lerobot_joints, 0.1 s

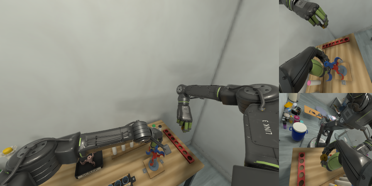R joints -52 121 32 75 136 -103 -143, 376 -449 244, -1 -2 -100, -83 56 0, 22, tips 14 28 124, 23 64 125, 6 66 125, -10 43 56, -22 42 51. L joints 85 -9 -92 88 60 -57 40, 372 -250 195, 2 -3 -100, -43 90 -3, 13, tips 14 -32 124, 24 -60 125, 6 -60 125, -10 -43 56, -22 -42 51. Torso joints 450. Base. Camera 108 -41 671, 83 -36 -44, -40 -92 0
{"right_j1.pos": -52.3, "right_j2.pos": 121.3, "right_j3.pos": 32.0, "right_j4.pos": 75.1, "right_j5.pos": 136.3, "right_j6.pos": -103.1, "right_j7.pos": -143.4, "right_grip.pos": 23, "right_thumb_x.pos": 13.6, "right_thumb_y.pos": 28.3, "right_thumb_z.pos": 124.1, "right_index_x.pos": 23.3, "right_index_y.pos": 64.1, "right_index_z.pos": 124.9, "right_middle_x.pos": 6.2, "right_middle_y.pos": 65.7, "right_middle_z.pos": 124.7, "right_ring_x.pos": -9.9, "right_ring_y.pos": 43.0, "right_ring_z.pos": 55.8, "right_little_x.pos": -22.0, "right_little_y.pos": 41.9, "right_little_z.pos": 50.5, "left_j1.pos": 84.6, "left_j2.pos": -8.5, "left_j3.pos": -92.2, "left_j4.pos": 88.2, "left_j5.pos": 60.4, "left_j6.pos": -56.7, "left_j7.pos": 40.3, "left_grip.pos": 13, "left_thumb_x.pos": 14.3, "left_thumb_y.pos": -32.2, "left_thumb_z.pos": 123.9, "left_index_x.pos": 24.5, "left_index_y.pos": -60.4, "left_index_z.pos": 125.3, "left_middle_x.pos": 5.5, "left_middle_y.pos": -59.6, "left_middle_z.pos": 125.5, "left_ring_x.pos": -10.1, "left_ring_y.pos": -43.2, "left_ring_z.pos": 55.6, "left_little_x.pos": -21.9, "left_little_y.pos": -41.7, "left_little_z.pos": 50.9, "t1.pos": 449.8, "forward.pos": 0.0, "left.pos": 0.0, "turn_left.pos": 0.0}

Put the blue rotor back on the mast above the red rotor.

{"right_j1.pos": -52.2, "right_j2.pos": 121.3, "right_j3.pos": 32.0, "right_j4.pos": 75.2, "right_j5.pos": 136.2, "right_j6.pos": -103.1, "right_j7.pos": -143.4, "right_grip.pos": 7, "right_thumb_x.pos": 16.1, "right_thumb_y.pos": 48.3, "right_thumb_z.pos": 118.1, "right_index_x.pos": 21.3, "right_index_y.pos": 54.1, "right_index_z.pos": 120.9, "right_middle_x.pos": 6.4, "right_middle_y.pos": 55.9, "right_middle_z.pos": 120.8, "right_ring_x.pos": -10.0, "right_ring_y.pos": 42.4, "right_ring_z.pos": 56.1, "right_little_x.pos": -21.4, "right_little_y.pos": 41.5, "right_little_z.pos": 50.8, "left_j1.pos": 82.4, "left_j2.pos": -8.5, "left_j3.pos": -92.8, "left_j4.pos": 87.8, "left_j5.pos": 58.2, "left_j6.pos": -56.2, "left_j7.pos": 40.2, "left_grip.pos": 0, "left_thumb_x.pos": 16.2, "left_thumb_y.pos": -52.2, "left_thumb_z.pos": 117.0, "left_index_x.pos": 22.0, "left_index_y.pos": -49.5, "left_index_z.pos": 121.4, "left_middle_x.pos": 5.4, "left_middle_y.pos": -49.7, "left_middle_z.pos": 121.2, "left_ring_x.pos": -10.4, "left_ring_y.pos": -42.6, "left_ring_z.pos": 55.6, "left_little_x.pos": -21.5, "left_little_y.pos": -41.7, "left_little_z.pos": 50.9, "t1.pos": 449.4, "forward.pos": 0.0, "left.pos": 0.0, "turn_left.pos": 0.0}
